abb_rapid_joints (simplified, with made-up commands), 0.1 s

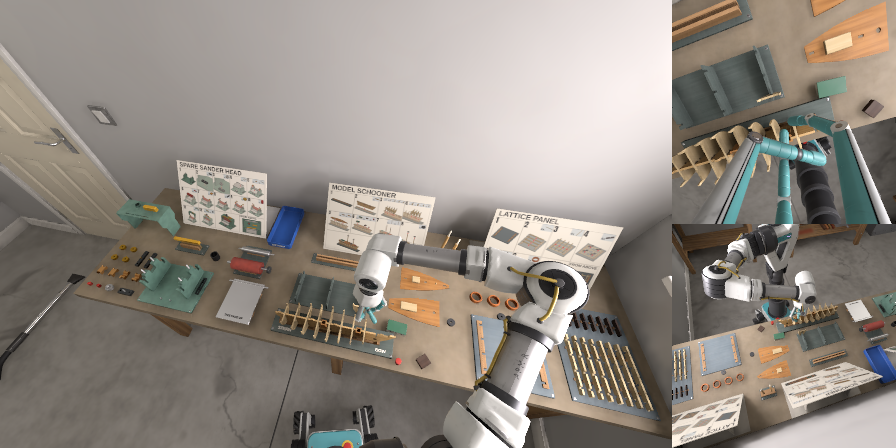R joints 121 43 -117 115 -78 75 40, 442 -122 145, 4 -2 -100, -90 -44 -3, 40, tips 0 53 154, 11 7 199, -11 6 200. Torso joints 310. Camera 111 -12 1030, 62 -3 -78, -6 -100 0
MoveAbsJ [120.7,42.8,-116.7,114.9,-78.0,75.3,40.2], v10, fine, tool0;
g_MoveTo 40.1;
Set_thumb [0.0,53.2,154.2];
Set_index [11.4,6.6,199.5];
Set_middle [-11.3,6.5,199.7];
Set_torso [310.5];

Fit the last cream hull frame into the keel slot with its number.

MoveAbsJ [118.7,42.9,-115.6,111.3,-78.0,75.9,25.1], v150, fine, tool0;
g_MoveTo 39.5;
Set_thumb [0.0,52.9,154.2];
Set_index [11.5,6.6,199.2];
Set_middle [-11.2,6.3,199.7];
